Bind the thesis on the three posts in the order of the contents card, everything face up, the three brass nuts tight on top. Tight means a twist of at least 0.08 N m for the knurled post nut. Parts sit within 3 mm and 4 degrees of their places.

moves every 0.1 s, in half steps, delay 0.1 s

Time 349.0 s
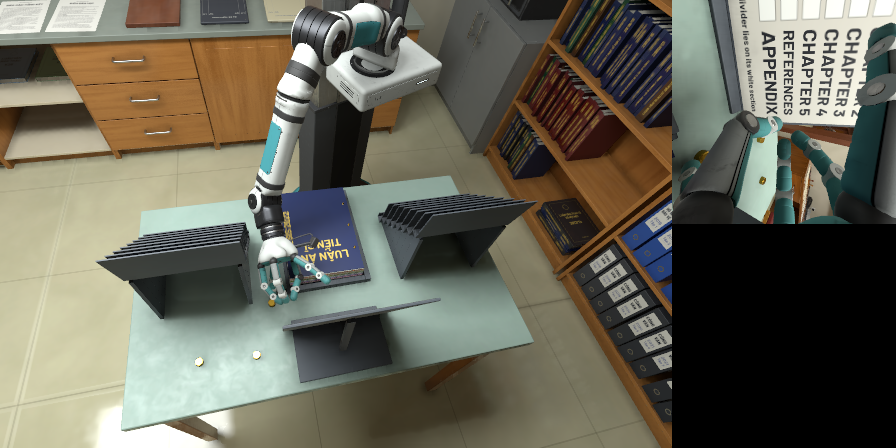C555 R487717342528540413427449454018t500483646i613463629m510514647r490514647l387463629e500609448

R501438502
R501420504
R501406504
R501398502
R501394502
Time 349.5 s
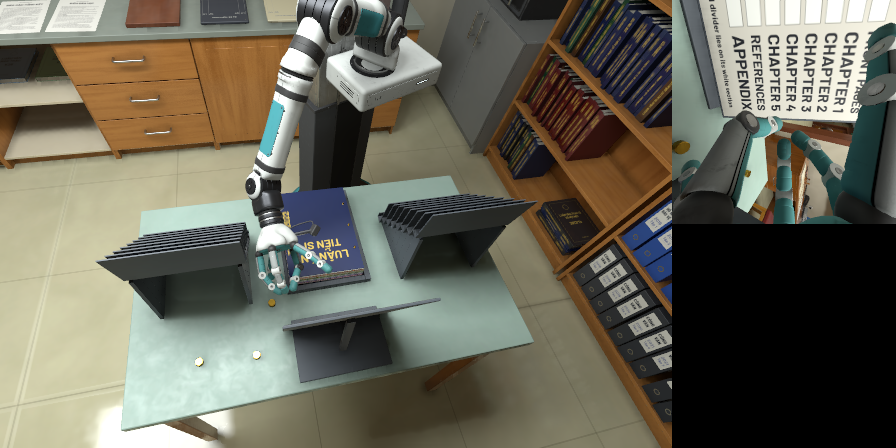C555 R487700342527540413427449454018t500483646i613463629m510514647r490514647l387463629e503596453

R501394502
R503394501
R503394501
R501396502
R501402502
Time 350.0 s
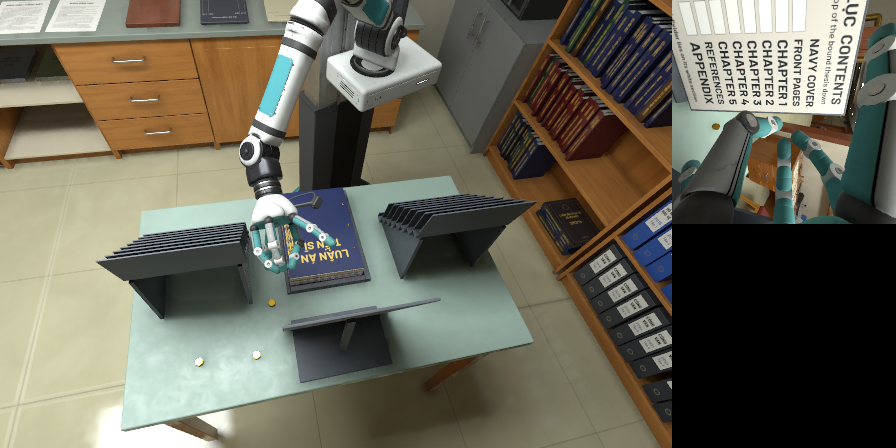C555 R487669342527540413427449454018t500483646i613463629m510514647r490514647l387463629e511578465

R501422502
R501446504
R501472502
R501490502
hold
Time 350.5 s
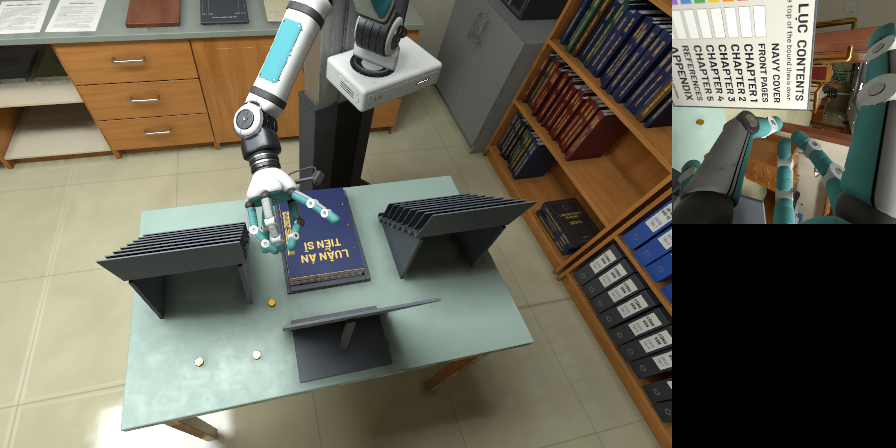C555 R487655342528540413427449454018t500483646i613463629m510514647r490514647l387463629e513573469

hold
Rt500499500
Rt500489504i496501503m506508503r494509503l504501503
Rt500468507i488504510m520527507r480528507l512504510
Rt500448505i479507514m532545504r466547503l521507514
Rt500448499i477507514m534547498r464549497l522508514
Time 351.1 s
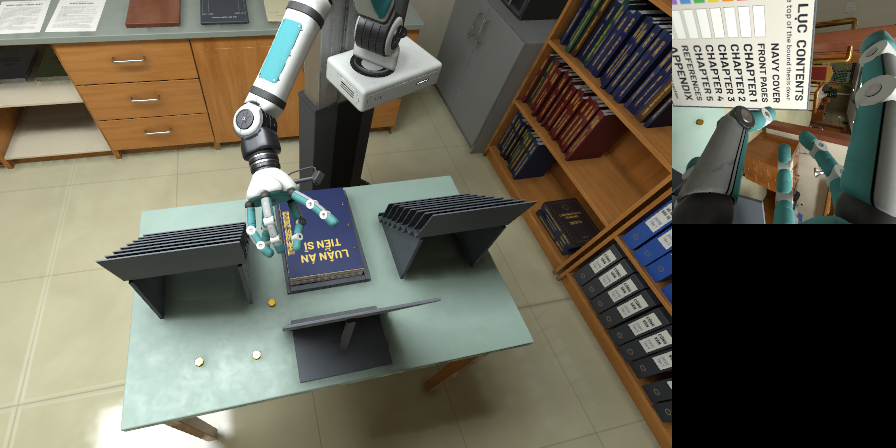C555 R487655342528540413427449454078t500452654i602467637m527537654r472538654l398467638e513573469

Rt500459493m525535493r475535493l516506509
Rt500477493
Rt500489496i497501502r495506497
hold
Rl501500500
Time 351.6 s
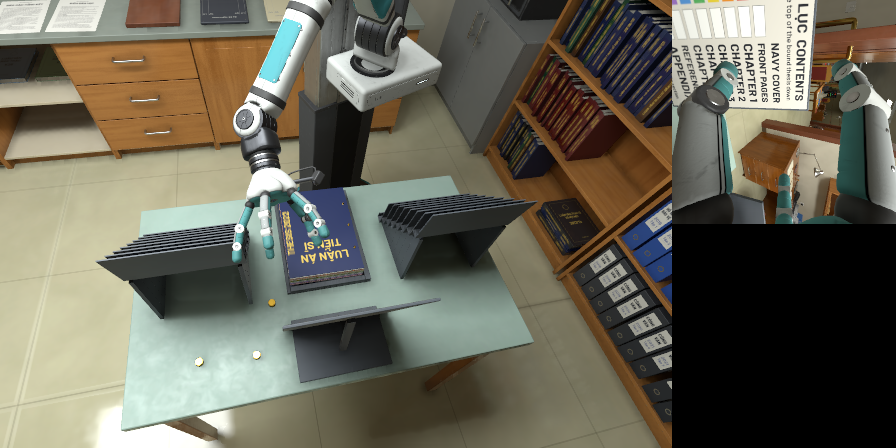C555 R487655342528540413427449454158t500410647i586472646m552572647r448572647l414472646e513573469

Rt500506500i498501500m499499499r501499499l502500500
Rt500511500i494502500m497496500r503496500l505501500
Rt500512500i492503500m495494500r505494500l508502500
Rt500509500i491503500m495492500r505493500l510503500
Rt500506500i491503500m494492500r506492500l510503500
Rt500505500i490503500m494492500r506492500l510503500
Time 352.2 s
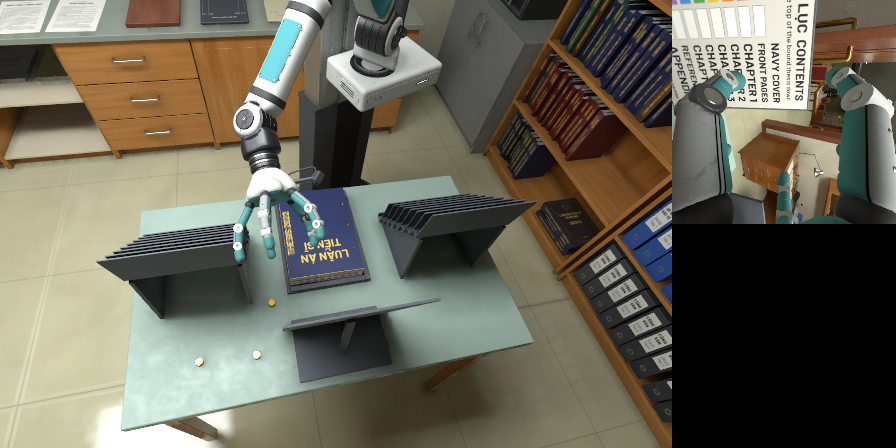C555 R487655342528540413427449454140t500424647i576475647m546564647r453564647l425475647e513573469

Rt500504500i490504500m494491500r506492500l510503500
Rt500505500i490504500m493491500r506492500l510504500
Rt500506500i490504500m493491500r506491500l510504500
Rt500507500i489503500m493491500r506491500l510504500
Rt500507500i489503500m494491500r506491500l511503500
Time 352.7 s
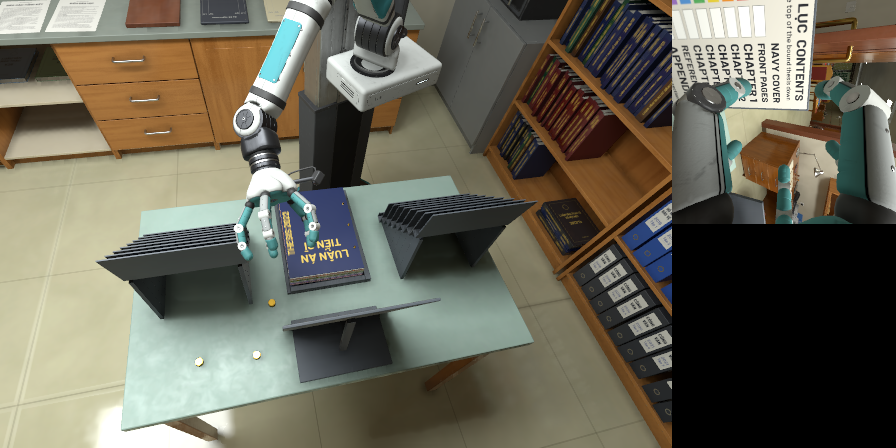C555 R487655342528540413427449454113t500432647i561481647m537551647r462552647l440481647e513573469

Rt500508500i489503500m493491500r506491500l511503500
Rt500508500i489503500m493490500r507491500l511503500
Rt500508500i489504500m493490500r507491500l511504500
Rt500508500i489504500m493490500r507491500l511504500
Rt500509500i489504500m493490500r507491500l511504500
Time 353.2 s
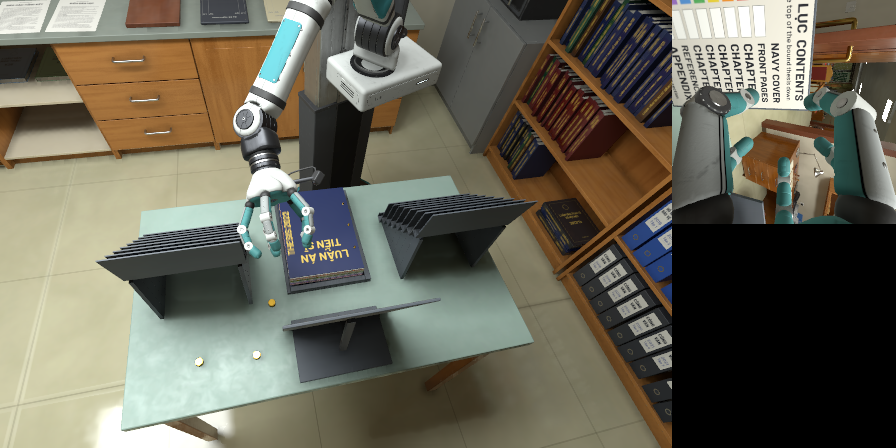C555 R487655342528540413427449454083t500444647i544486647m527537647r472539647l456485647e513573469

Rt500510500i489504500m493491500r507490500l511504500
Rt500511500i489504500m493491500r507490500l511504500
Rt500511500i488504500m493490500r507490500l512504500
Rt500511499i494502499m497495499r504495499l506502499
Rt500511499i494502499m497495499r504495499l506502499
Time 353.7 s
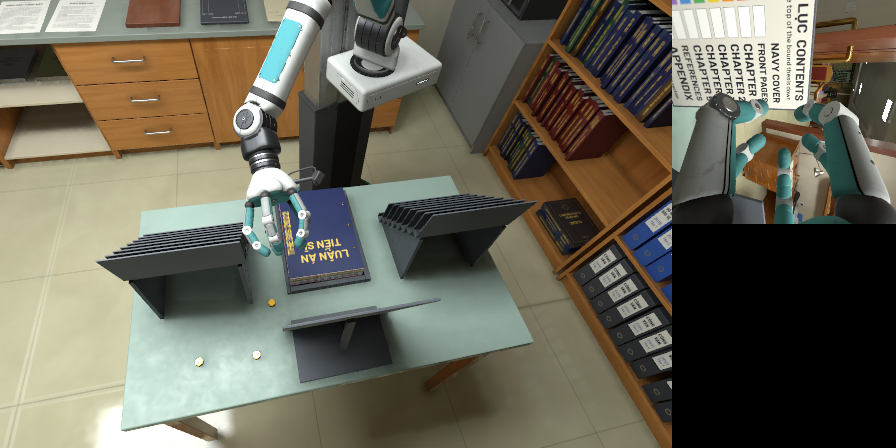C555 R487655342528540413427449454053t500459647i530491647m517524647r481526647l470491647e513573469

Rt500511500r503496500
Rt500502500i497501499m498497499r502497499l503501499
Rt500507497i486504494m492488494r509488494l514504494
Rt500502500i499500501m500500501r501499500l501500501
Rt500503501i502499502m502503502l498499502
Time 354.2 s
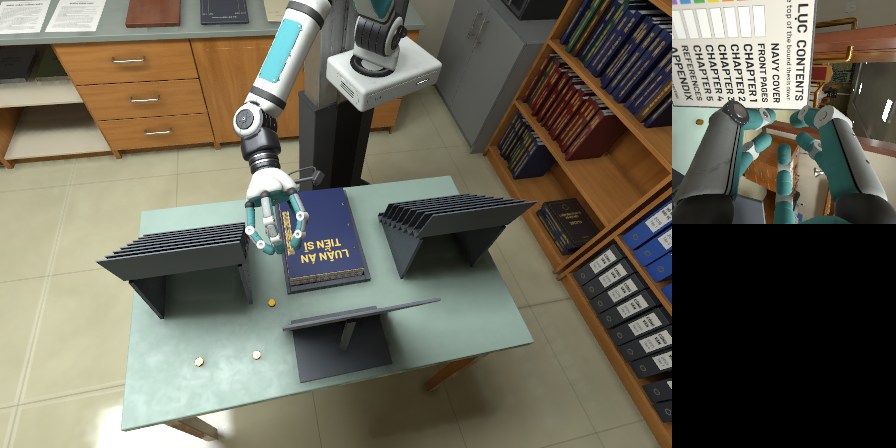C555 R487655342528540413427449454027t500473645i518494644m511515644r489516644l482494644e513573469

Rt500501502
Rt500504498i495502497m497496497r503495497l505502497
Rt500502500i501500500m500501500r499501500l499500500
hold
Rm502503502
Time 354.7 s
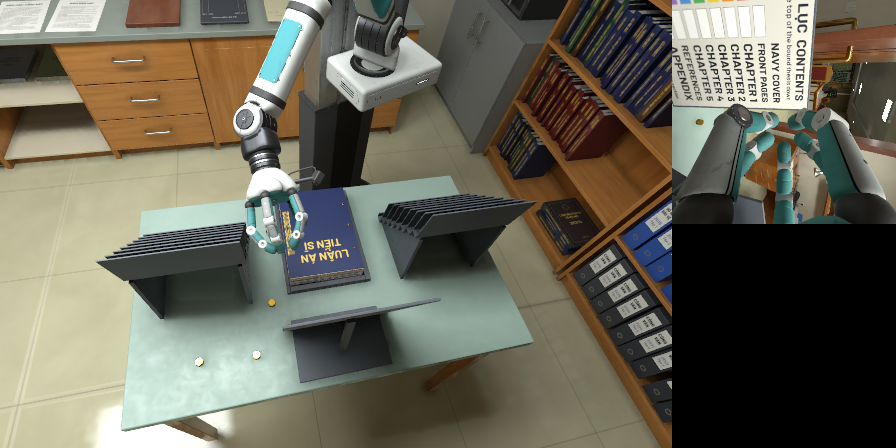C555 R487655342528540413427449454028t500476646i520494645m513517645r487517645l480494645e513573469

Ri502499501l498499501
hold
R501498504500498500500
R499500503502494508500
R497504503507490515500
R495510504511482522500
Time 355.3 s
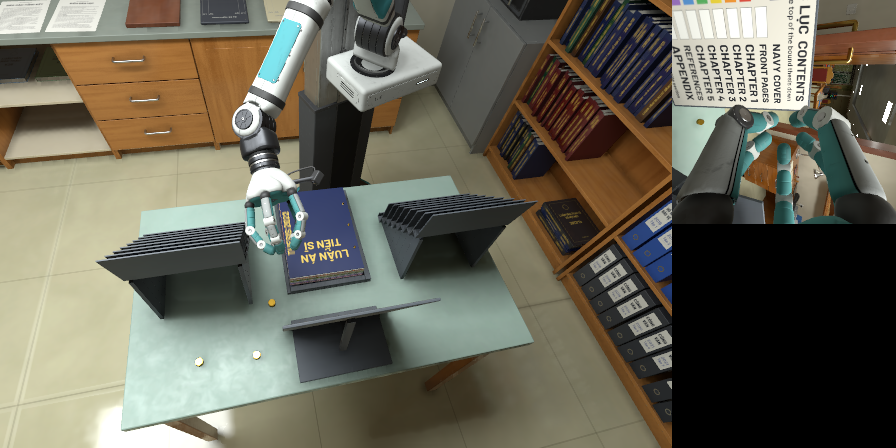C555 R486655342529542414431447451032t500476647i523493647m514520647r486520646l477493647e513573469

R494516506516476529500
R494518506519474532500
R498518507519474534500
R501518510522474535500
R502520512522476535500
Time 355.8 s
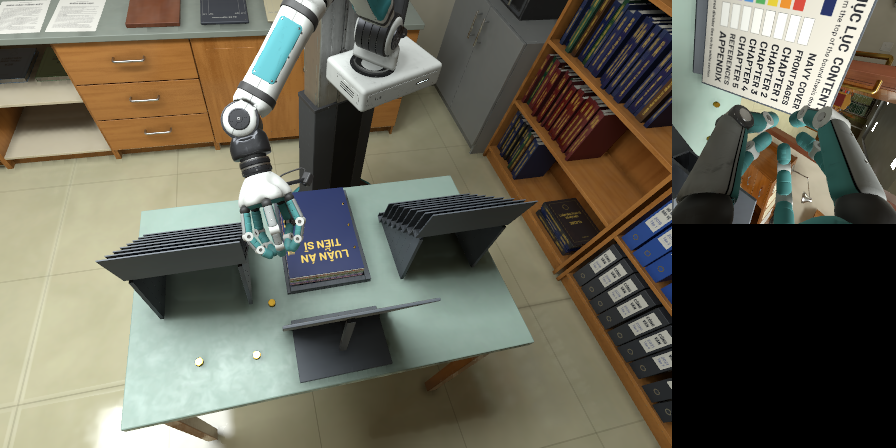C555 R485661343532563429460442429032t500476647i523493647m514520647r486520646l477492647e512576466

R504526511521476533500
R506530511521474533500
R507536508523474532500
R507542508523474532500
R508552504523472531500
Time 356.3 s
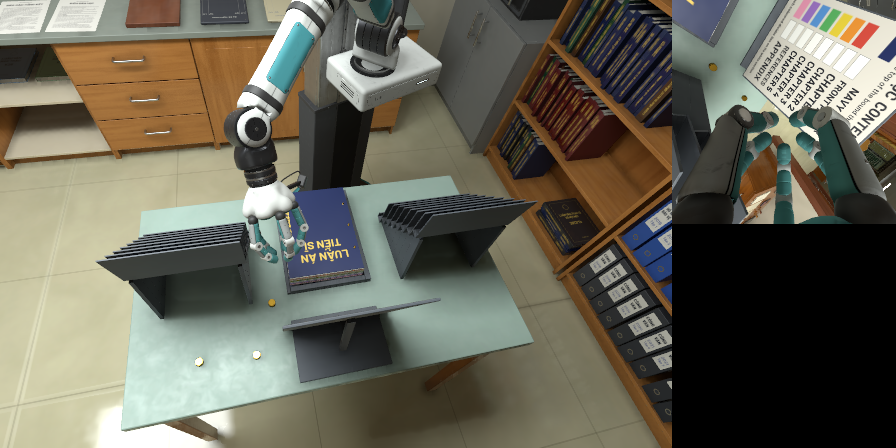C555 R486669346525583449492450414032t500476647i523492647m514520647r486520646l477492647e514579462

R504558501522470529500
R503566497522470529500
R500570494524470528500
R496576493523470526500
R489580493523468526500
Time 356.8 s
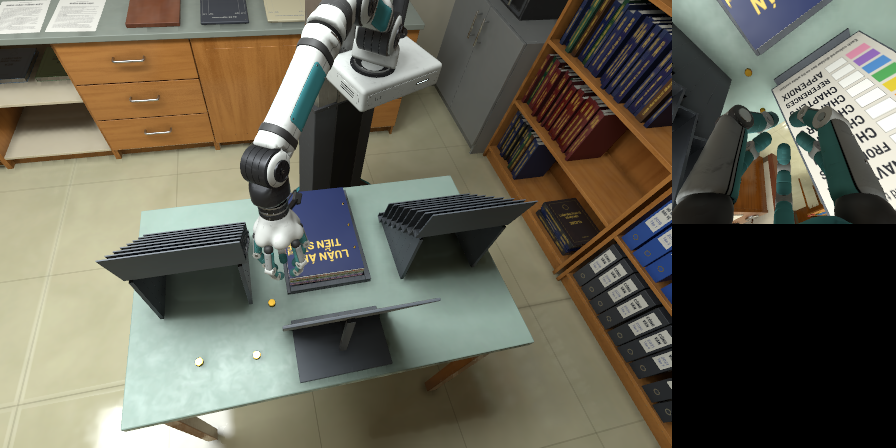C555 R486688346510597476531475409032t500476647i523492647m514520647r486520646l477492647e515594448

R479586499521468525500
R472590503519468521500
R463590510516470518500
R463584516512472517500
R472564518508478512500
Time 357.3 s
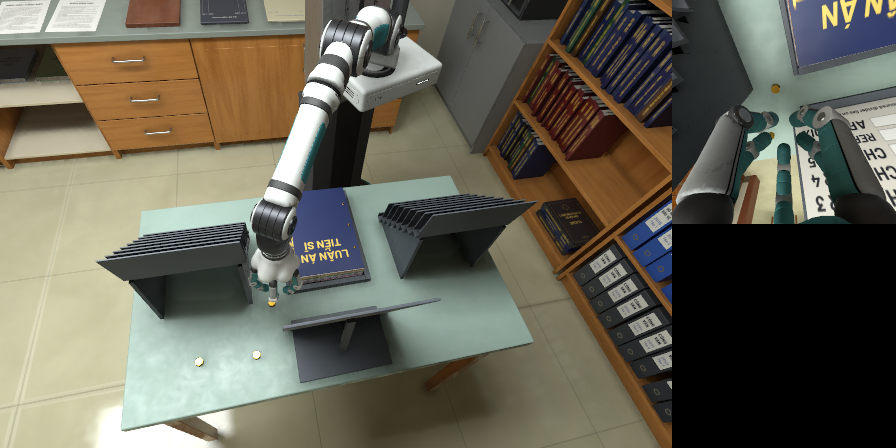C555 R478713346494600495560500420032t500476647i523492647m514520647r486520646l477492647e514615439

R484542516505486509500
R493520511
hold
hold
hold
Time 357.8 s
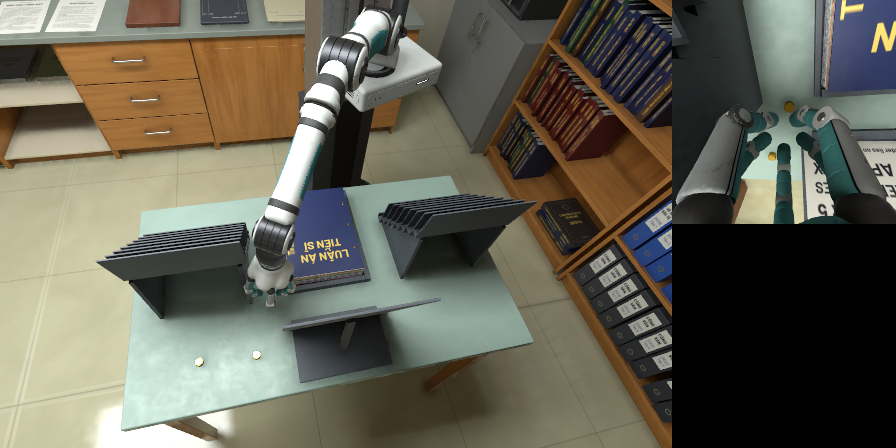C555 R475721349490599498567506426032t500476647i523492647m514520647r486520646l477492647e513618438

R501514502
R501534504
R501554504
R501562502
R501560502
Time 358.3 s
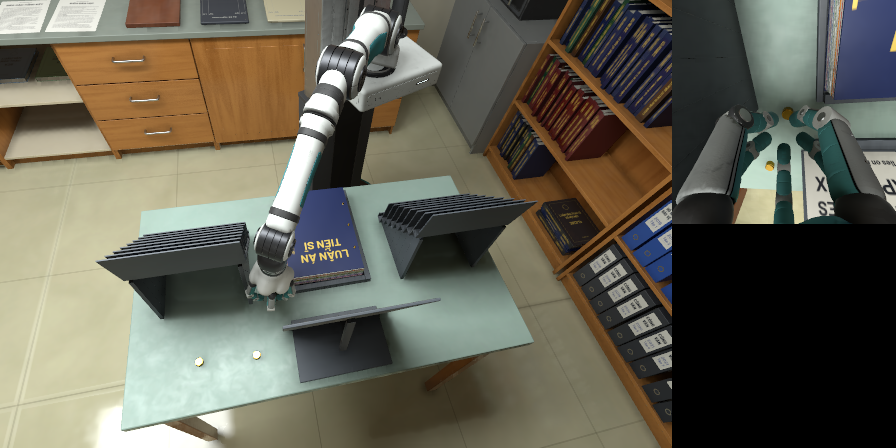C555 R475730349490599498566506426032t500476647i523492647m514520647r486520646l477492647e513623437

R501548502498500501500
R501532504
R501522504
R501510502
hold
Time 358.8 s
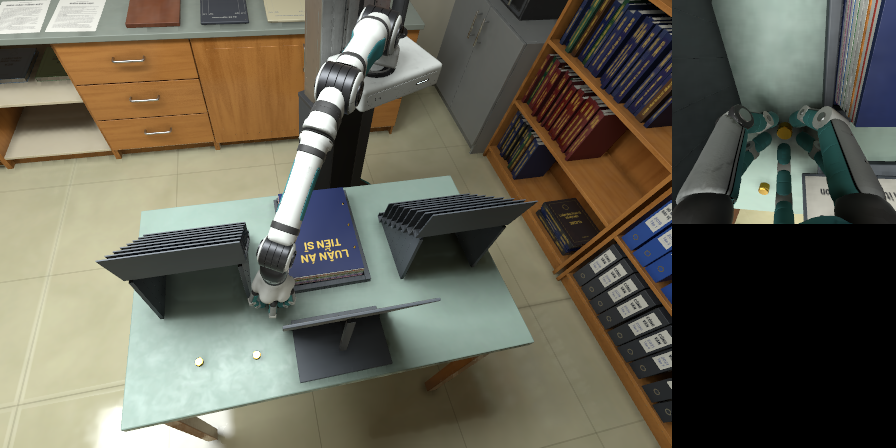C555 R475741349489599498566505425032t500476647i523492647m514519647r486520646l477492647e513632436

hold
Rt500502500i498501500m499499500r501499500l502501500
Rt500505500i495502500m497496500r503496500l505502500
Rt500505500r505494500
Rt500505500i495502500m497496500r503496500l505502500
Rt500505500i495502500m497496500r503496500l505502500
Rt500501499i498501499m499498499r501498499l502501499
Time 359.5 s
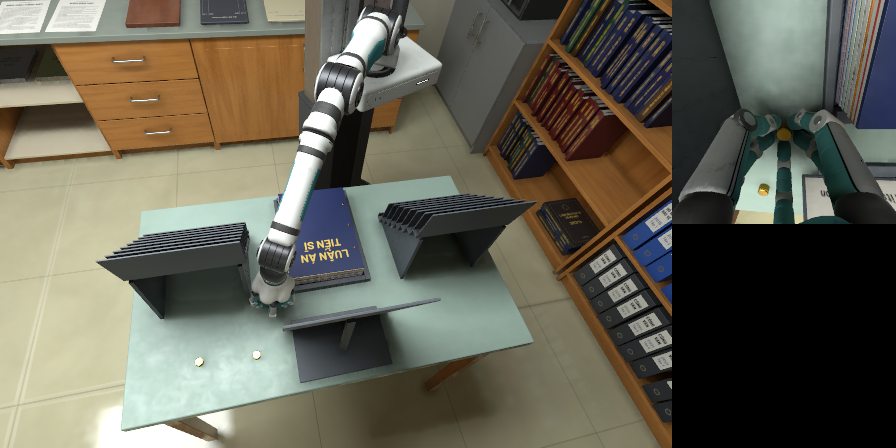C555 R475741349489599498566505425021t500482647i518495647m511515647r489515647l482494647e513632436

Rt500505498i493502497m496494497r504494497l507502497
Rt500507496i489503494m493491494r507491494l511503494
Rt500508496i488504494m493490494r507490494l512504494
Ri489503494
Rl510504494
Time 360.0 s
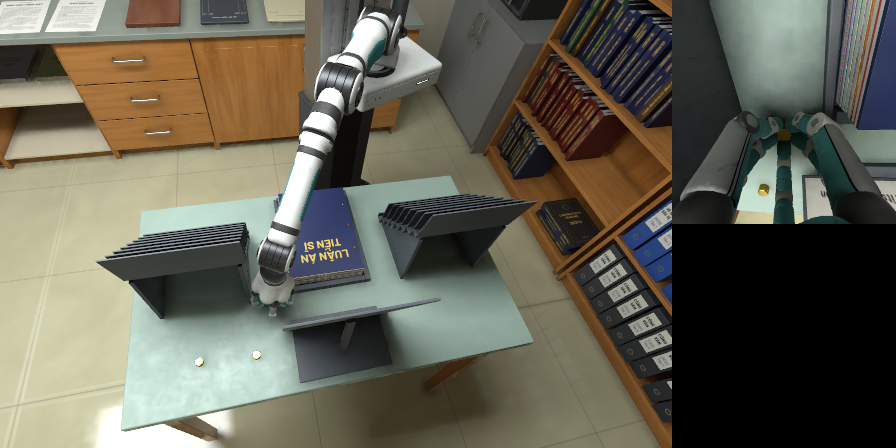C555 R475741349489599498566505425015t500484646i515495646m509512646r491513646l485495646e513632436

hold
Rm493492494
R501494502
R501476502
R504454501499506498500
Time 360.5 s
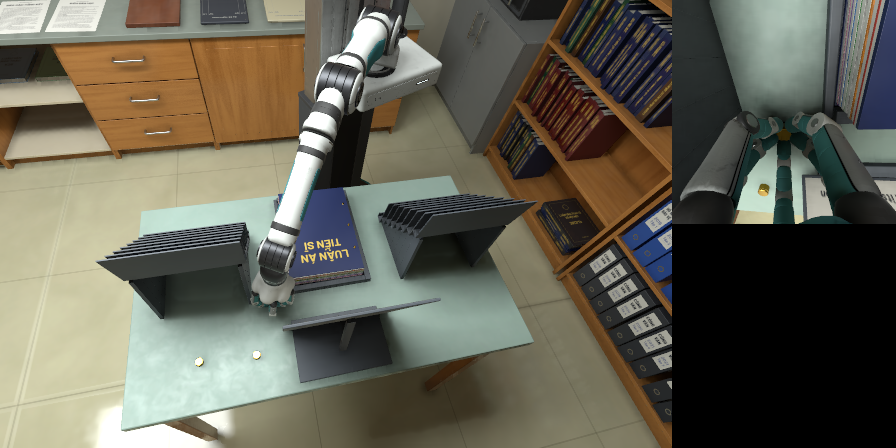C555 R475741349489599498566505425015t500484646i515495646m509512646r491512646l486495646e513632436

R514438498498520494500
R525434500499536490500
R537436517500544487500
R547444541502546487500
R551456565501544491500
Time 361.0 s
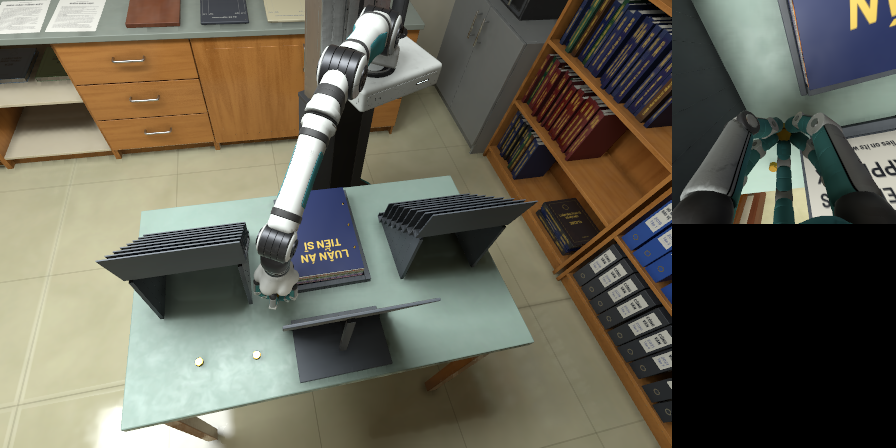C555 R481725350496600499544501410015t500484646i515495646m509512646r491512646l486495646e515615438

R552468582500540494500
R551476591501536496500
R550478595502536499500
R550480595500536500500
R548482596500534500500
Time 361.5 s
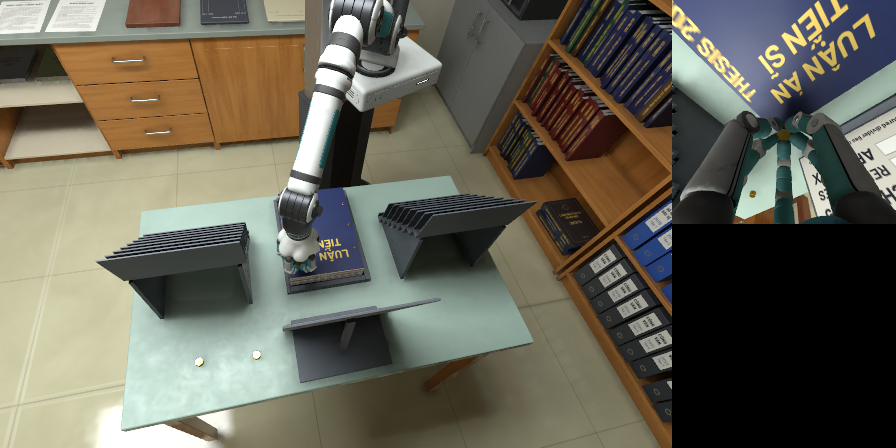C555 R495718373499600499509499400015t500484646i515495646m509512646r491512646l486495646e521589450

R548482596502534499500
R548482596501534497500
R551482597501534497500
R549484598502536499500
R548484596502536499500t500507496i489504493m494492494
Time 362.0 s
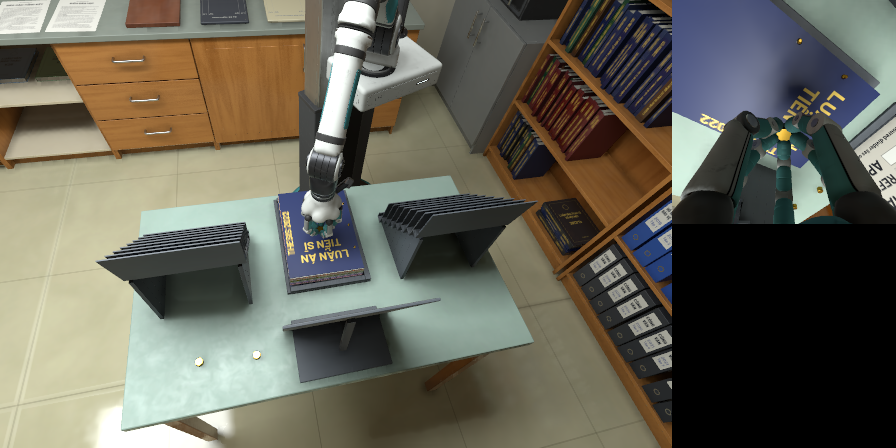C555 R509714398500600499476499403015t500484646i515495646m509512646r491512646l486495646e528572464

R548482596500534500500
R547482594498534501500
R544484591498532501500
R536488572499526503500
R525492551497518503500
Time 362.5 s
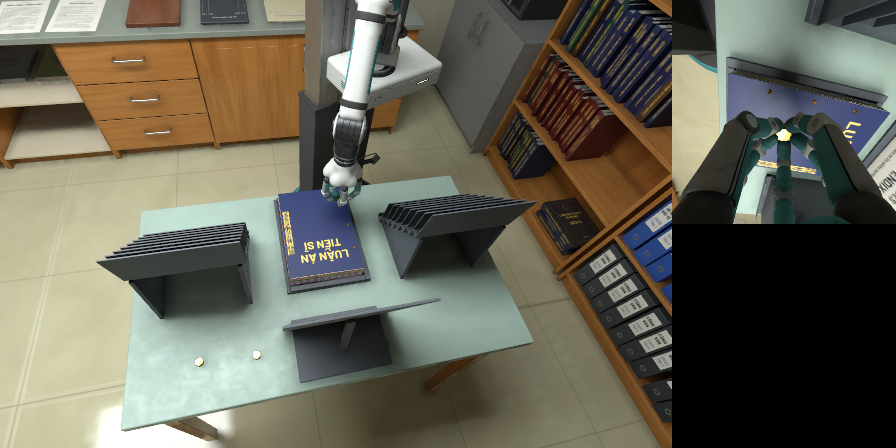C555 R520710421499600498449497414015t500485645i515496646m509512645r491513646l485495646e533563477

R513496527498510501500
hold
hold
hold
hold
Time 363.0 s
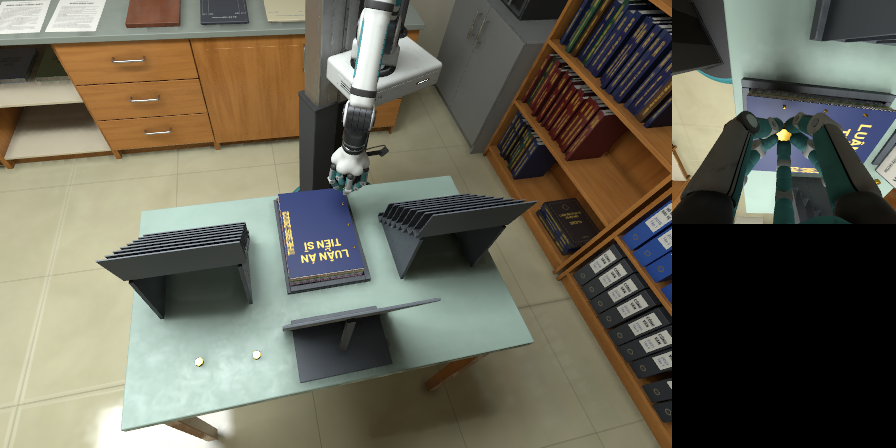C555 R524709427497600497442496419015t500485645i515496646m509512645r491513646l485495646e536560482

R501498502
R501498502501480502500i489503494m495492495r507491494l510505494
R500498500501440504500
R500498500503410503500
R500498500503400503500
